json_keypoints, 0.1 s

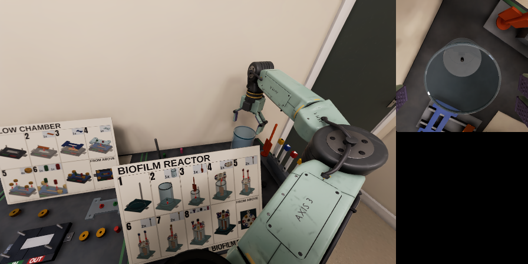R 777 -234 180, 0 0 -100, -76 -64 0, 120. Base. Camera 243 0 543, 80 0 -60, 0 -100 0
{"arm": {"points": [776.9, -233.6, 300.4, 830.2, -188.6, 180.3, 723.2, -278.8, 180.5]}, "base": [0.0, 0.0, 0.000]}

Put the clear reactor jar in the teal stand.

{"arm": {"points": [776.5, -233.7, 299.4, 830.2, -188.5, 179.5, 723.2, -278.8, 179.3]}, "base": [-0.1, -0.1, 0.000]}
